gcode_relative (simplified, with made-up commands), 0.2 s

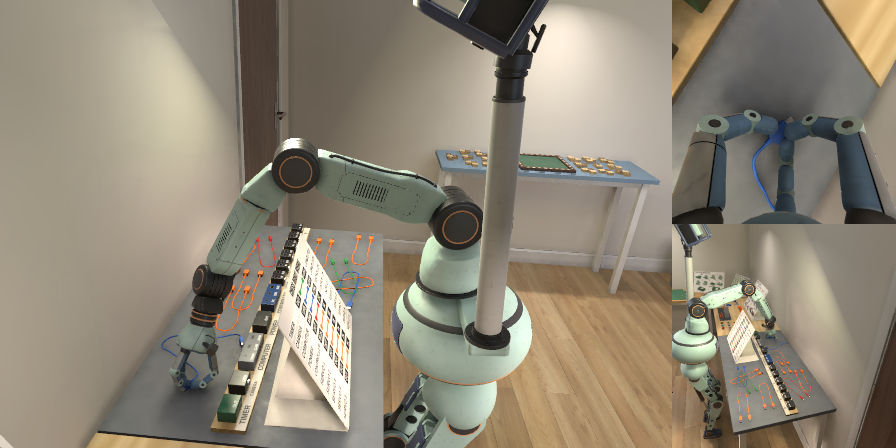R 577 195 7, 16 46 -87, 97 7 22, 12, tips 0 -16 132, 8 5 128, -12 10 131. Base. Camera 180 1069 843, 7 -91 -41, -100 -9 4

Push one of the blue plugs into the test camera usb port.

G91 G1 X-0.1 Y0.0 Z7.6 A0.0 B0.0 C0.0 S0.0
M100 (thumb) 0.0 -2.3 1.0
M100 (index) 3.2 1.2 2.2
M100 (middle) -4.2 2.5 3.0
